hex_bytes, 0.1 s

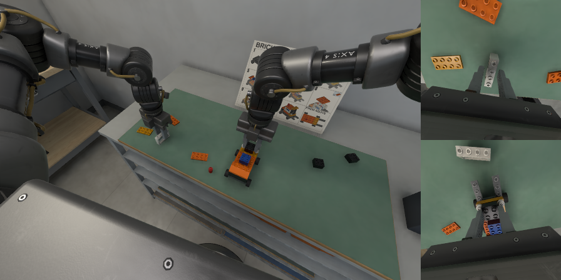R 141 478 354, 0 100 -1, 89 0 -46, 30. L -198 527 450, 0 100 0, 83 0 -56, 29. Base. Head 19 52. Camera 584, 0 78 62, 100 0 0

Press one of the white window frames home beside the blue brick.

7FD804816800800800FF9800800800800800800BB9800800800800800
